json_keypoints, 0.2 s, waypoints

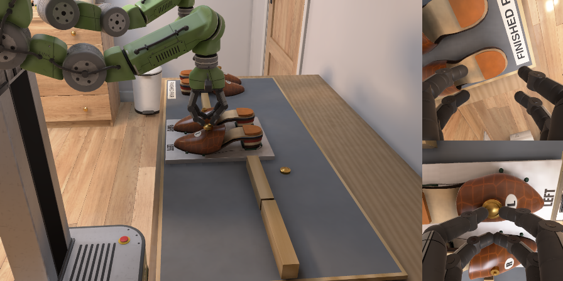R 460 -118 105, 2 -1 -100, -100 0 -2, 12, tips 18 -12 145, 18 15 145, -18 7 143, -18 -5 144. L 420 413 128, 0 0 -100, -93 38 0, 61, tips 19 38 146, 18 -38 146, -18 -39 147, -18 38 147. Base. Camera 385 -1086 565, 8 87 -48, 100 -8 1
{"right": {"points": [457.4, -116.9, 224.5, 475.6, -118.2, 104.9, 444.0, -118.2, 104.2], "thumb": [18.1, -12.3, 144.7], "index": [18.4, 15.4, 144.6], "middle": [-18.4, 6.6, 143.4], "ring": [-18.4, -5.2, 143.6]}, "left": {"points": [419.5, 412.6, 248.2, 382.1, 428.2, 128.2, 457.0, 397.7, 128.2], "thumb": [18.8, 38.4, 146.3], "index": [18.4, -38.4, 146.5], "middle": [-18.4, -38.5, 146.6], "ring": [-18.4, 38.2, 146.7]}, "base": [0.0, 0.0, 0.000]}

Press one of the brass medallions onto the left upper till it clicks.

{"right": {"points": [458.3, -118.4, 220.2, 468.0, -119.0, 100.2, 448.0, -119.0, 100.2], "thumb": [18.2, -5.2, 142.3], "index": [18.4, -0.1, 139.9], "middle": [-18.4, -0.2, 140.3], "ring": [-18.4, 1.5, 140.4]}, "left": {"points": [421.6, 412.3, 247.9, 383.9, 427.3, 128.0, 459.0, 397.6, 127.9], "thumb": [18.8, 38.2, 146.3], "index": [18.4, -38.8, 146.5], "middle": [-18.4, -38.2, 146.6], "ring": [-18.4, 37.9, 146.7]}, "base": [-0.1, -0.1, 0.001]}
